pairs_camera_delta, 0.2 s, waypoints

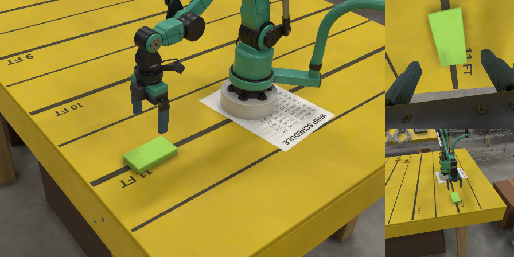R -90 -23 984, -4 79 61, 67 47 -57, 76. Camera 696, 4 -79 -61

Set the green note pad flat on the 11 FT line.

done
